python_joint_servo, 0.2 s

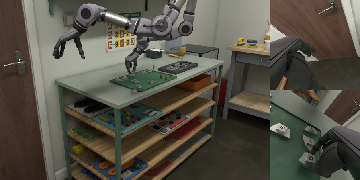R joints 2 0 78 36 -56 -61, 441 -181 898, 3 5 -100, 68 73 5, 8, tips 15 31 124, 22 63 126, 5 44 66, -12 41 57, -27 38 54. L joints 22 23 85 23 -70 -2, 592 425 1133, 0 0 -100, -100 0 0, 96, tips 15 12 123, 26 -105 124, 5 -106 125, -16 -106 122, -40 -102 103. Torso joints 727. Base. Camera 73 1468 1389, 19 -92 -35, -98 -20 1
right.servo_j([0.038, 0.007, 1.357, 0.623, -0.981, -1.061])
right.gripper.move(0.008)
right.move_thumb(0.015, 0.031, 0.124)
right.move_index(0.022, 0.063, 0.126)
right.move_middle(0.005, 0.044, 0.066)
right.move_ring(-0.012, 0.041, 0.057)
right.move_little(-0.027, 0.038, 0.054)
left.servo_j([0.384, 0.393, 1.478, 0.404, -1.223, -0.038])
left.gripper.move(0.096)
left.move_thumb(0.015, 0.012, 0.123)
left.move_index(0.026, -0.105, 0.124)
left.move_middle(0.005, -0.106, 0.125)
left.move_ring(-0.016, -0.106, 0.122)
left.move_little(-0.040, -0.102, 0.103)
torso.move(0.727)
base.move(0.000, 0.000, 0.000)

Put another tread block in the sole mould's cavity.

right.servo_j([0.013, 0.005, 1.464, 0.594, -1.049, -1.006])
right.gripper.move(0.000)
right.move_thumb(0.016, 0.039, 0.122)
right.move_index(0.021, 0.053, 0.123)
right.move_middle(0.005, 0.044, 0.064)
right.move_ring(-0.011, 0.041, 0.057)
right.move_little(-0.027, 0.039, 0.052)
